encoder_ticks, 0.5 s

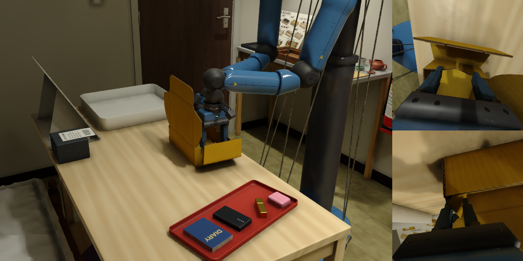R joints -25 -7 95 -21 -50 32, 509 -84 63, 67 1 -74, -1 100 1, 26. L joints -10 13 84 0 -98 -79, 508 138 77, -1 0 -100, 100 1 -1, 70. Torso joints 757. Base. Camera 1073 1239 663, -38 -83 -40, -91 41 0
1767,1967,3128,1813,1481,2414,26,1931,2197,3005,2048,935,1147,70,757,0,0,2048

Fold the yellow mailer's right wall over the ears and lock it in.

1770,1986,3033,1787,1546,2449,0,1933,2199,2984,2048,950,1146,70,756,0,0,2048
